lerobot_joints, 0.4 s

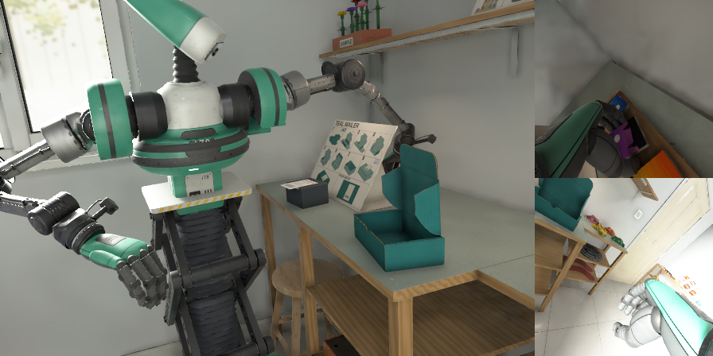R joints -7 69 -3 126 79 -35 -21, 432 -203 91, 22 22 -95, 65 69 31, 20, tips 15 29 124, 21 64 125, 4 64 125, -13 65 122, -27 67 110. L joints 21 107 -100 63 121 -47 111, -64 798 22, -1 -3 -100, 95 -32 0, 61, tips 15 -8 124, 21 -84 125, 4 -85 125, -13 -85 122, -28 -88 109. Torso joints 242. Base. Camera 1078 -242 422, -90 38 -23, 41 91 -9
{"right_j1.pos": -6.9, "right_j2.pos": 68.8, "right_j3.pos": -3.5, "right_j4.pos": 126.3, "right_j5.pos": 79.4, "right_j6.pos": -34.7, "right_j7.pos": -20.9, "right_grip.pos": 21, "right_thumb_x.pos": 15.1, "right_thumb_y.pos": 29.3, "right_thumb_z.pos": 124.2, "right_index_x.pos": 21.1, "right_index_y.pos": 64.1, "right_index_z.pos": 125.4, "right_middle_x.pos": 3.9, "right_middle_y.pos": 64.2, "right_middle_z.pos": 125.5, "right_ring_x.pos": -12.8, "right_ring_y.pos": 64.9, "right_ring_z.pos": 121.7, "right_little_x.pos": -27.3, "right_little_y.pos": 67.0, "right_little_z.pos": 109.6, "left_j1.pos": 21.5, "left_j2.pos": 106.6, "left_j3.pos": -100.1, "left_j4.pos": 62.6, "left_j5.pos": 120.6, "left_j6.pos": -47.2, "left_j7.pos": 110.9, "left_grip.pos": 63, "left_thumb_x.pos": 14.8, "left_thumb_y.pos": -8.3, "left_thumb_z.pos": 124.1, "left_index_x.pos": 20.7, "left_index_y.pos": -84.0, "left_index_z.pos": 124.9, "left_middle_x.pos": 4.0, "left_middle_y.pos": -84.6, "left_middle_z.pos": 125.0, "left_ring_x.pos": -12.8, "left_ring_y.pos": -85.1, "left_ring_z.pos": 121.6, "left_little_x.pos": -27.8, "left_little_y.pos": -87.6, "left_little_z.pos": 109.4, "t1.pos": 242.5, "forward.pos": 0.0, "left.pos": 0.0, "turn_left.pos": 0.0}

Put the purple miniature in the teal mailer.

{"right_j1.pos": -6.9, "right_j2.pos": 68.8, "right_j3.pos": -3.5, "right_j4.pos": 126.3, "right_j5.pos": 79.4, "right_j6.pos": -34.7, "right_j7.pos": -20.9, "right_grip.pos": 21, "right_thumb_x.pos": 14.9, "right_thumb_y.pos": 29.0, "right_thumb_z.pos": 124.3, "right_index_x.pos": 21.1, "right_index_y.pos": 63.5, "right_index_z.pos": 125.6, "right_middle_x.pos": 3.9, "right_middle_y.pos": 64.3, "right_middle_z.pos": 125.4, "right_ring_x.pos": -12.8, "right_ring_y.pos": 64.6, "right_ring_z.pos": 121.8, "right_little_x.pos": -27.4, "right_little_y.pos": 67.1, "right_little_z.pos": 109.6, "left_j1.pos": 21.5, "left_j2.pos": 107.4, "left_j3.pos": -99.8, "left_j4.pos": 63.3, "left_j5.pos": 120.7, "left_j6.pos": -47.5, "left_j7.pos": 110.5, "left_grip.pos": 38, "left_thumb_x.pos": 15.9, "left_thumb_y.pos": -29.3, "left_thumb_z.pos": 122.1, "left_index_x.pos": 20.6, "left_index_y.pos": -72.5, "left_index_z.pos": 123.9, "left_middle_x.pos": 4.0, "left_middle_y.pos": -78.3, "left_middle_z.pos": 124.0, "left_ring_x.pos": -12.8, "left_ring_y.pos": -78.2, "left_ring_z.pos": 121.6, "left_little_x.pos": -27.7, "left_little_y.pos": -79.4, "left_little_z.pos": 109.6, "t1.pos": 242.3, "forward.pos": 0.1, "left.pos": 0.1, "turn_left.pos": 0.0}
